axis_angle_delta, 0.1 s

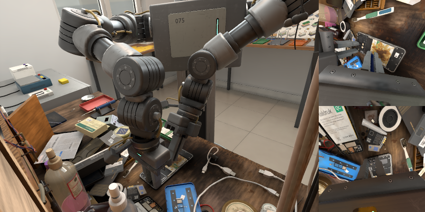R 596 -140 22, 0 0 -100, -63 -78 0, 20. L 520 -94 34, 47 -38 -80, -62 50 -61, 8. Base. Camera 936 -35 425, -87 -16 -47, -12 99 -11

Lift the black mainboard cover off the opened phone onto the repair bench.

right position: 0.1 0.0 0.0; rotation: 0.82 0.55 0.16 0.1; gripper: 1.5
left position: 0.0 0.1 -0.8; rotation: 0.59 0.80 -0.07 1.4; gripper: 0.0
base: 0.0 0.0 0.0
